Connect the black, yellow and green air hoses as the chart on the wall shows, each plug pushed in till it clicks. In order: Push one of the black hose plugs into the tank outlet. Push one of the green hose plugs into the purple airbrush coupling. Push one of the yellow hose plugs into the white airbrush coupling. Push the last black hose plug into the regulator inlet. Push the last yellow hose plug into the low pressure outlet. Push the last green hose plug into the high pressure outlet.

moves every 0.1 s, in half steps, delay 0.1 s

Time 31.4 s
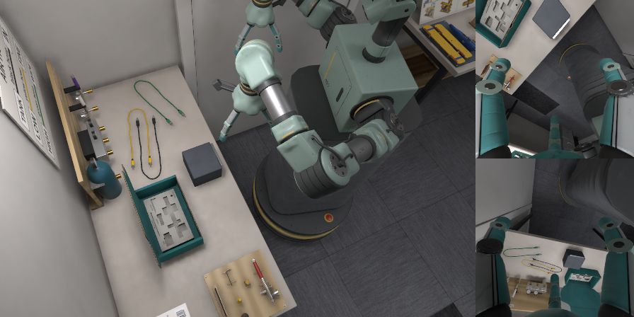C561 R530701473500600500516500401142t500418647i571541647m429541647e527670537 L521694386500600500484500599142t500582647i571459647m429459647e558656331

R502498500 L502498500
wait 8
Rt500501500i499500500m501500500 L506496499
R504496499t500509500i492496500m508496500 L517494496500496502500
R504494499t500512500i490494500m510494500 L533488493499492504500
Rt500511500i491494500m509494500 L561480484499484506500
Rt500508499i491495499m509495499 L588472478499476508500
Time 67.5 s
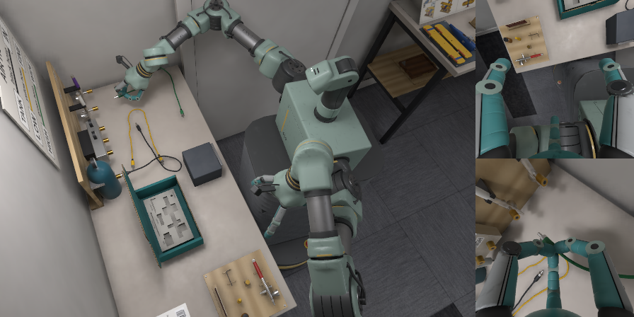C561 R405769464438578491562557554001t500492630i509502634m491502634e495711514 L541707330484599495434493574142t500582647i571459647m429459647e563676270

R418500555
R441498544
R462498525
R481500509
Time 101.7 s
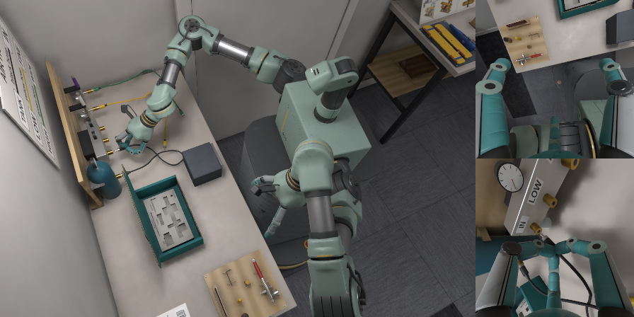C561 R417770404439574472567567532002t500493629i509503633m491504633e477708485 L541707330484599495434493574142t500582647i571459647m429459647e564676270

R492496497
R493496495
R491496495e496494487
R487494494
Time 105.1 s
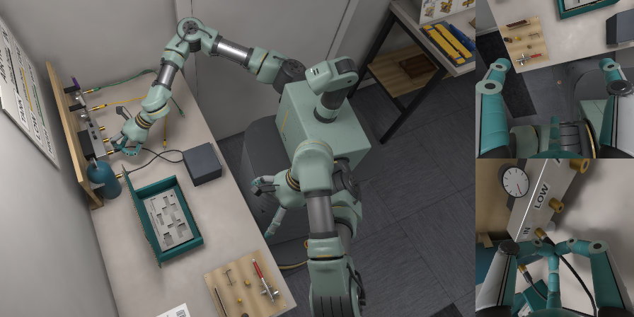C561 R414770403440574472567567532007t500488631i510505631m490505631e476707483 L541707330484599495434493574142t500582647i571459647m429459647e564676270

R502496500i506504501m494504501
hold
hold
R504492503
R509484505m501500500
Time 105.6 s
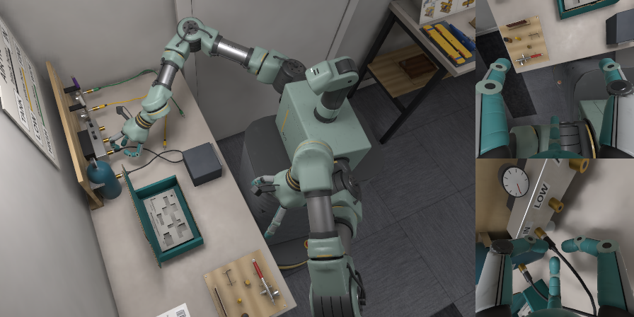C561 R414770403440574472567567532024t500481633i517510633m483510632e476707483 L541707330484599495434493574142t500582647i571459647m429459647e564676270

R521468511
R532448517
R545440528500494500500
R551446537500482498500
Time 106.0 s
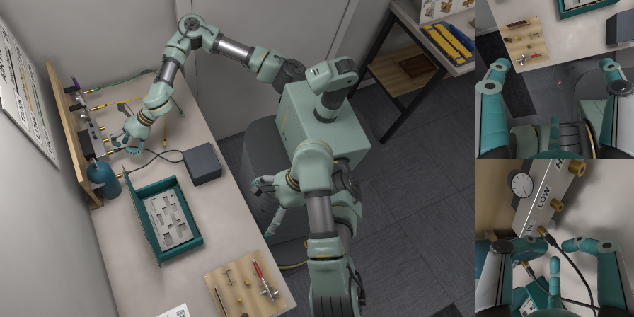C561 R416767404439574472567567532024t500480633i517510633m483510632e477705485 L541707330484599495434493574142t500582647i571459647m429459647e564676270

R550464545503472496500e539480568
R546480547503462494500e541488568
R540490544503456494500
R535496541503454494500
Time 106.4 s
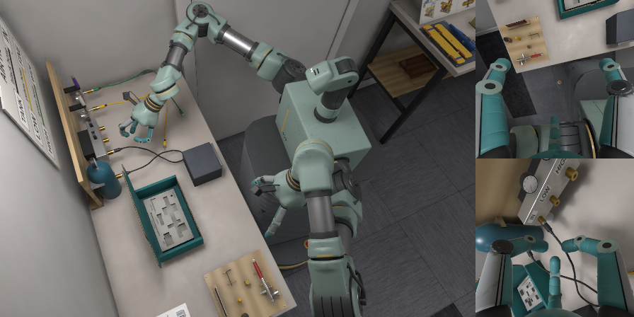C561 R425759411445576465563565541023t500480633i517510633m483510632e483701496 L541707330484599495434493574142t500582647i571459647m429459647e564676270

R533498537505452497500
R532500535505452497500
R532500535505452497500
R530502534505452497500
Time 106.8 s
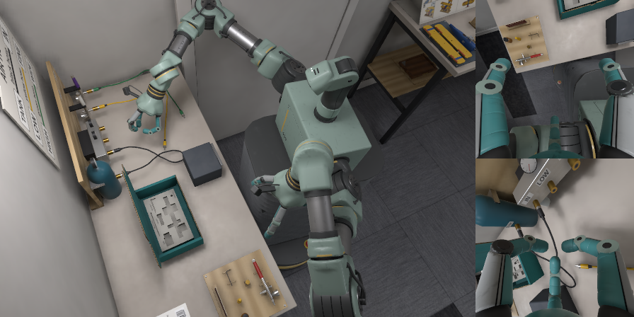C561 R431759417459578453551563559023t500480633i517510633m483510632e490702506 L541707330484599495434493574142t500582647i571459647m429459647e564676270

R530502532505452497500
R530506532505452497500
R530508530506452499500
R530510532506452499500
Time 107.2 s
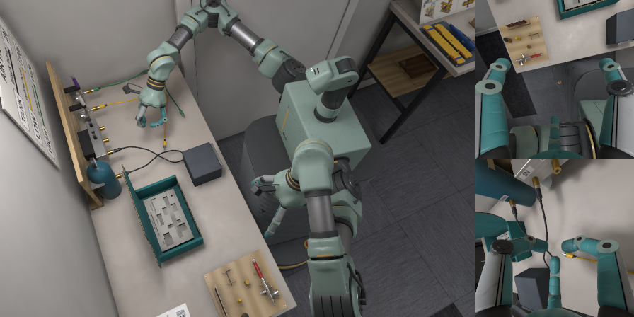C561 R436760423475580446534560573023t500480633i517510633m483510632e493704511 L541707330484599495434493574142t500582647i571459647m429459647e564676270

R532514533506452499500
R534518535506452499500
R534526535506454499500
R534536531506454499500
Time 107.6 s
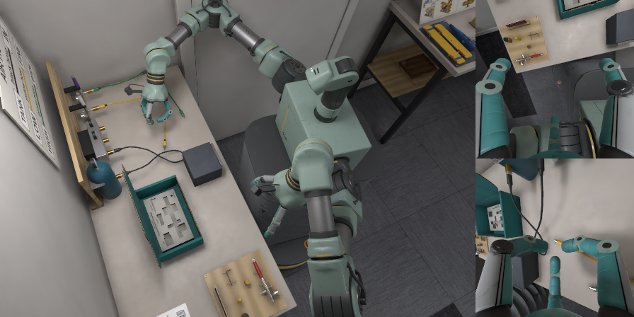C561 R441762428489582444516557580023t500480633i517510633m483510632e495707513 L541707330484599495434493574142t500582647i571459647m429459647e564676270

R530550518504462501500
R525566497504476501500
R519566482502488500500e482518483
R511552477
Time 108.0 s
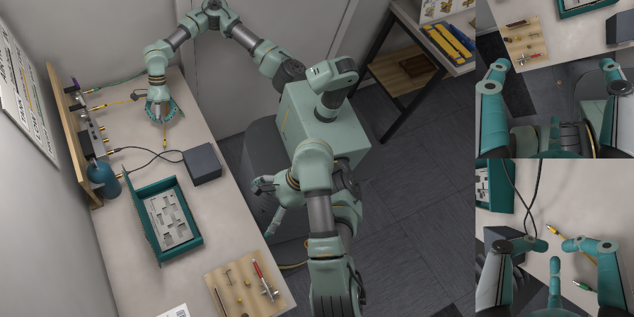C561 R446770433503584445495555583023t500480633i517510633m483510632e494710513 L541707330484599495434493574142t500582647i571459647m429459647e564676270

R506530483
R503514490
hold
hold
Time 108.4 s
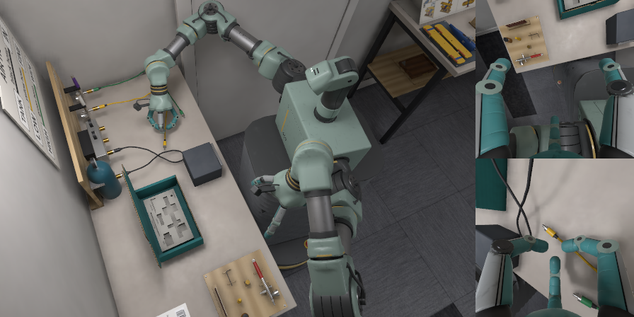C561 R448779429505584446492554584023t500480633i517510633m483510632e492712511 L541707330484599495433493574142t500582647i571459647m429459647e564676270

hold
R501502490
R503508480
R505520466
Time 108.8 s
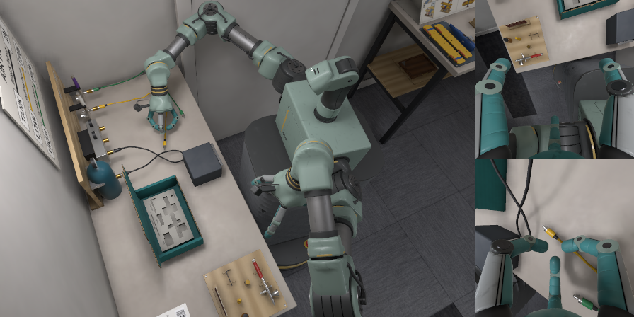C561 R448779429505584446492554584023t500480633i517510633m483510632e492712511 L541707330484599495434493574142t500582647i571459647m429459647e564676270

R506532460
R504540468
R505540480
R503530494
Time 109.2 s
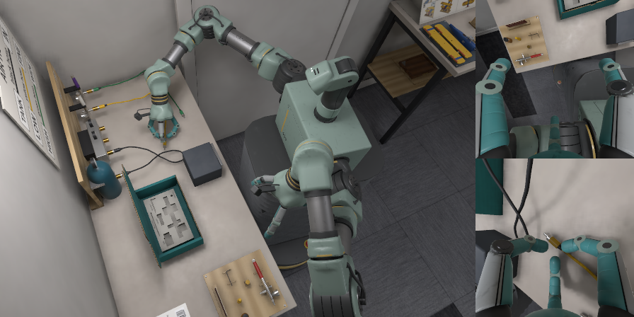C561 R448785423505584446492554584023t500480633i517510633m483510632e489714507 L541707330484599495434493574142t500582647i571459647m429459647e564676270

R502518498
R502508500
hold
hold
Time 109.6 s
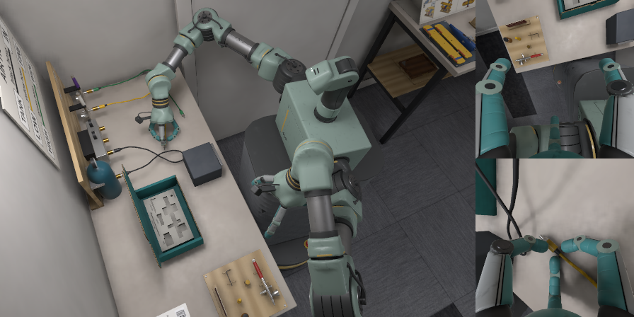C561 R448788422505584446492554584023t500480633i517510632m484510632e488716506 L541707330484599495434493574142t500582647i571459647m429459647e564676270

Ri499500501m499500501
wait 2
Rt500505500i496498500m504498500
R502502498i495498500
Rt500505500m505498500
R502502500t500499500i495498500m504498500
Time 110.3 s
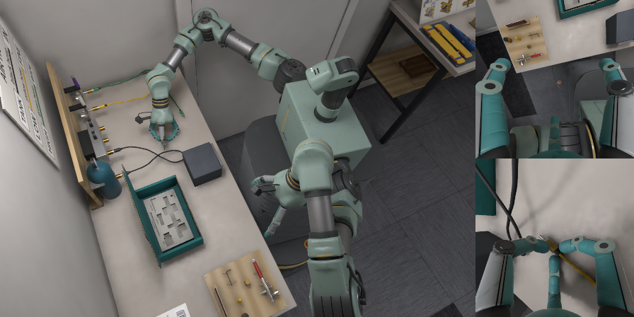C561 R448788422505584446492554584016t500484633i514508633m485507632e488716506 L541707330484599495434493574142t500582647i571459647m429459647e563676270

Ri496498500m504498500
Ri496497500m504498500
Ri496498500m505498500
Rt500502499i498499498m503500498
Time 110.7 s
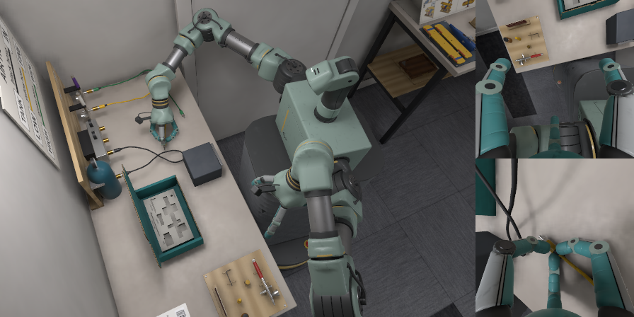C561 R448789422505584446492554584010t500483632i510505633m489505633e488716506 L541707330484599495434493574142t500582647i571459647m429459647e564676270

Rt500504498i495498496m505499496
Rt500505498i494497495m506498495
Rm506498497
Ri494498497
R504494503
R503486505
R501468506
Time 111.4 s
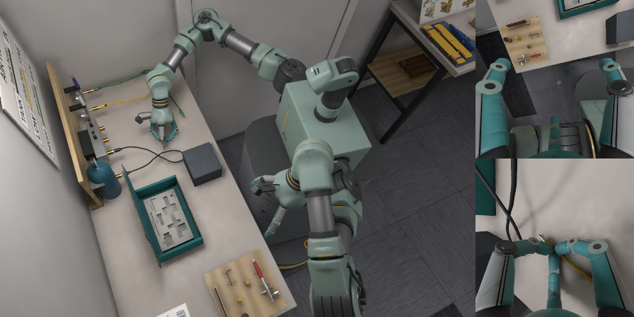C561 R448789423505584446492554584007t500487630i509504633m490504633e488716506 L541707330484599495434493574142t500582647i571459647m429459647e563676270

R497452506t500502500i493497496m507498496
R490436499i492497495m508497495
R485430492t500503499i491496494
R484436488t500503498i490496493m509496493
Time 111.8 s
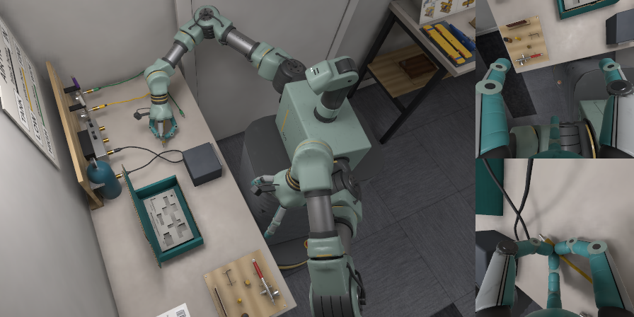C561 R448782423505584446492554584005t500488631i509504633m490504633e489714507 L541707330484599495433493574142t500582647i571459647m429459647e564676270

R488452488t500504499m510496493
R493472491t500504498i489495492m511495492
Rt500503499i488496492m512496492
Rt500503499i487495491m513495491
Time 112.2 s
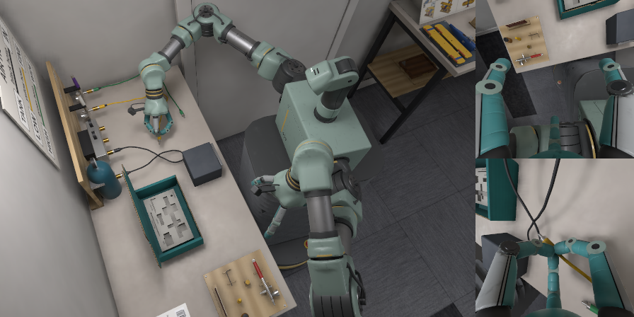C561 R445774421505584446492554584003t500491629i508502633m490503633e488710505 L541707330484599495434493574142t500582647i571459647m429459647e564676270

R502496500t500504499
Rt500504498i486494489m514495490
Rt500505497i485494488m515494489
R500496500500502500500i484494488m516494488
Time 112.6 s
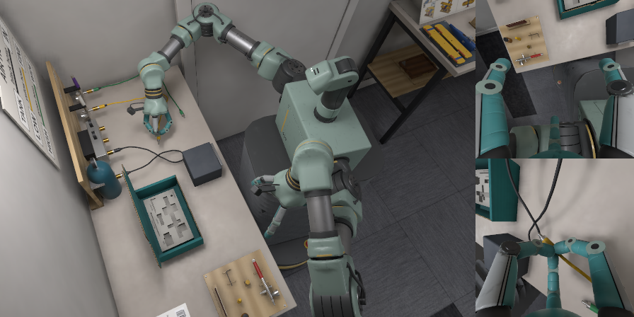C561 R445773421505584446492554584002t500492629i508502633m491502633e488710505 L541707330484599495434493574142t500582647i571459647m429459647e564676270

R494496501498508500500t500506497i483493487
R486494500498516500500m517494487
R480494499498526500500i483493486
R476492499498536500500t500507496m517493486e502488500
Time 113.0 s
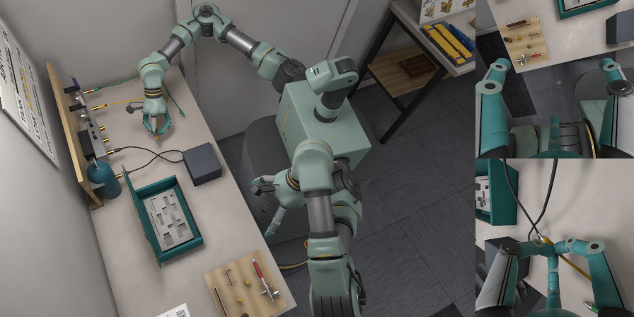C561 R443773421502584445497555583002t500492630i508502634m491502634e488710506 L541707330484599495434493574142t500582647i571459647m429459647e564676270

R474492498498542502500e504488503
R474492498498544502500i482493486e504488503
R476494499498546502500
R476494499498546502500
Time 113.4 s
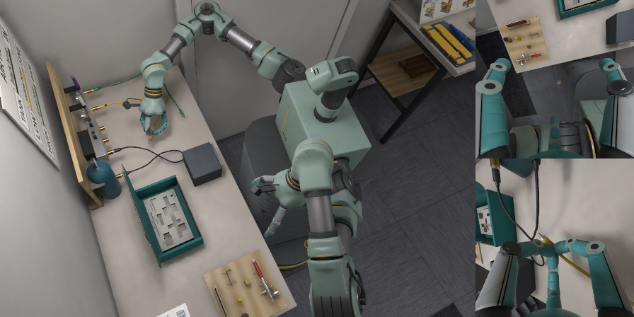C561 R438772421490583445514556582001t500492630i508502634m491502634e489708506 L541707330484599495434493574142t500582647i571459647m429459647e564676270

R478494499496546501500
R478492499496546501500
R480494499496546501500m518493486
R480494499498546502500
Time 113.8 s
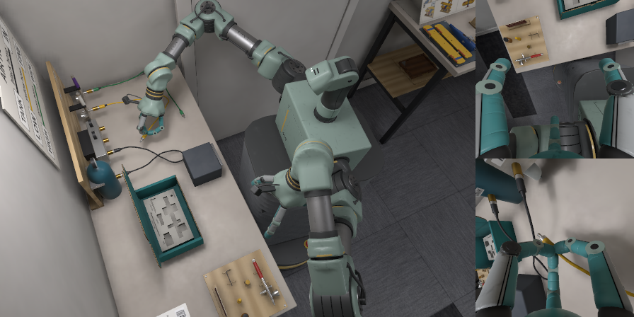C561 R433772421473582449538557572001t500492630i508502634m491502634e489707507 L541707330484599495434493574142t500582647i571459647m429459647e564676270

R480494499498546502500
R478492499498546502500
R478492499498546502500e485486476
R476492499497546504500
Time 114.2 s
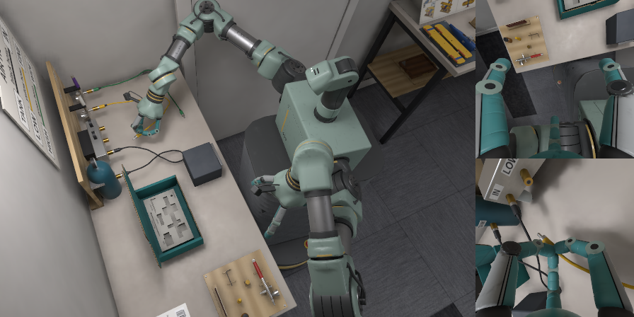C561 R429771421460581457555559559001t500492630i508502634m491502634e488705505 L541707330484599495434493574142t500582647i571459647m429459647e564676270

R476494499497546504500
R472494498497546504500
R468494496498542502500
R459494492500534502500i482492485
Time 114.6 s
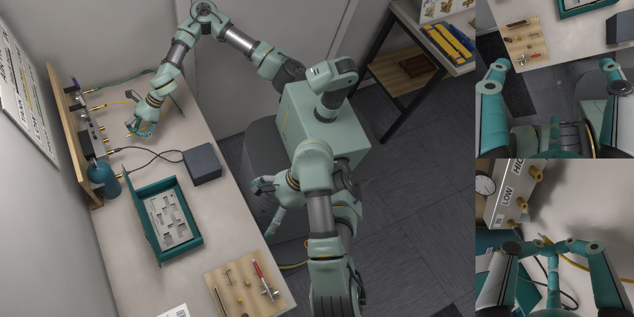C561 R424770421448580468568561542001t500492630i508502634m491502634e486704501 L541707330484599495434493574142t500582647i571459647m429459647e564676270

R450496485
R450498483
R460500484
R475500488
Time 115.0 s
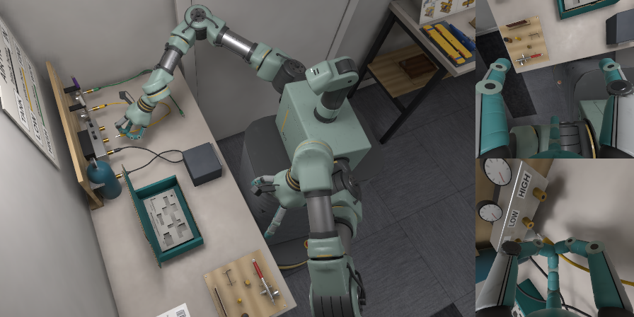C561 R415770419445579475572561534001t500492630i508502634m491502634e481704494 L541707330484599495434493574142t500582647i571459647m429459647e564676270

hold
hold
hold
hold
R498496500501500496500
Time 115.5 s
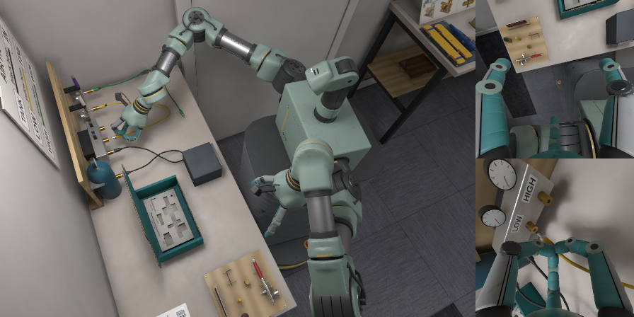C561 R413770418445579475572561534001t500492630i508502634m491502634e480704491 L541707330484599495434493574142t500582647i571459647m429459647e564676270

R494494497503498492500
R491492495503498492500e491486477
R493494495
R493496495
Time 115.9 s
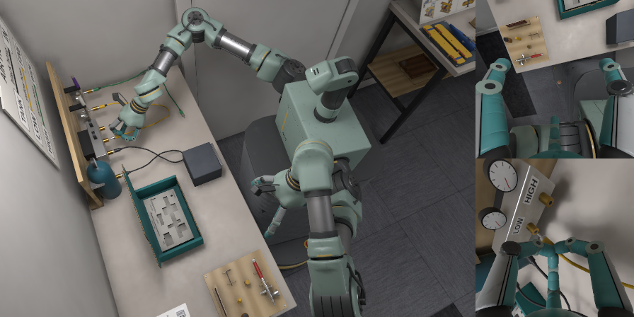C561 R411770417448582475574558535001t500492630i508502634m491502634e479703490 L541707330484599495433493574142t500582647i571459647m429459647e564676270

R494498497
R492496497
R491496495
R487494492
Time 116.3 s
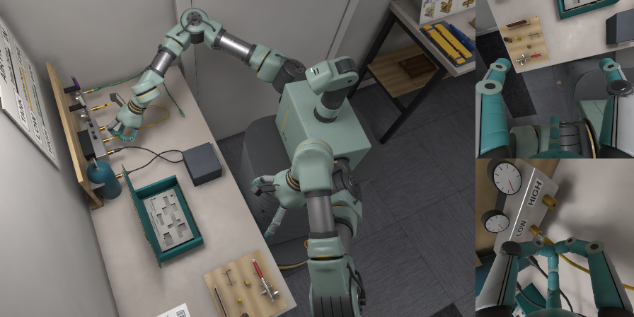C561 R410770417448582475574557535001t500492630i508502634m491502634e479702488 L541707330484599495434493574142t500582647i571459647m429459647e564676270

R485494490500500500500
R485494492
Rt500507496
R493494495
